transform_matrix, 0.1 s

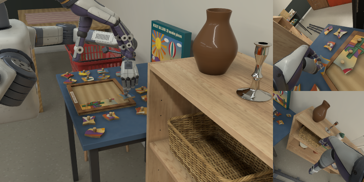R 277 -332 419, 0 0 -100, 100 0 0, 96, tips 15 -12 123, 21 106 124, 4 106 125, -13 107 122, -28 104 102. L 506 148 77, 1 0 -100, 33 95 0, 1, tips 15 -34 124, 16 -57 125, 7 -44 65, -10 -41 57, -21 -40 52. Camera 108 -967 624, 34 84 -42, 93 -37 0
right matrix: -0.001 1.000 0.000 0.277 1.000 0.001 0.002 -0.332 0.002 0.000 -1.000 0.419; gripper: 0.096; thumb: 0.015 -0.012 0.123; index: 0.021 0.106 0.124; middle: 0.004 0.106 0.125; ring: -0.013 0.107 0.122; little: -0.028 0.104 0.102
left matrix: -0.946 0.325 0.006 0.506 0.325 0.946 0.001 0.148 -0.005 0.003 -1.000 0.077; gripper: 0.001; thumb: 0.015 -0.034 0.124; index: 0.016 -0.057 0.125; middle: 0.007 -0.044 0.065; ring: -0.010 -0.041 0.057; little: -0.021 -0.040 0.052

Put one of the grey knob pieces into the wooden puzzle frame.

right matrix: 0.000 1.000 0.000 0.278 1.000 0.000 0.001 -0.332 0.001 0.000 -1.000 0.419
left matrix: -0.896 0.444 -0.004 0.505 0.444 0.896 0.000 0.222 0.004 -0.002 -1.000 0.076; gripper: 0.000; thumb: 0.016 -0.042 0.122; index: 0.017 -0.050 0.123; middle: 0.007 -0.044 0.063
